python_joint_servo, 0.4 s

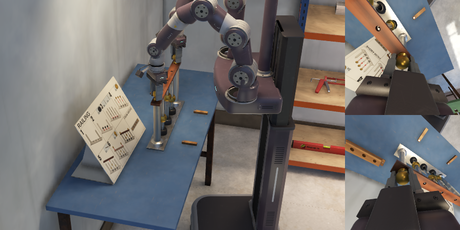R joints 17 0 30 122 0 27 135, 316 -265 265, 0 0 -100, -48 88 0, 34. L joints -17 13 29 101 0 37 -135, 406 85 265, 0 0 -100, -46 89 0, 35. Torso joints 791. Base. Camera 374 2028 1415, -2 -84 -54, -100 1 1
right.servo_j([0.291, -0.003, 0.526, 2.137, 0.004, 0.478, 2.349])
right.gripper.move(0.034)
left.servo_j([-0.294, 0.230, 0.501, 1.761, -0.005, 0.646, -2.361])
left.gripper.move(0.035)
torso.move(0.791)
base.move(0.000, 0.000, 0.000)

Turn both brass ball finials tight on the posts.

right.servo_j([0.288, 0.002, 0.527, 2.132, 0.002, 0.481, 1.710])
right.gripper.move(0.046)
left.servo_j([-0.292, 0.230, 0.503, 1.762, -0.004, 0.649, -1.721])
left.gripper.move(0.046)
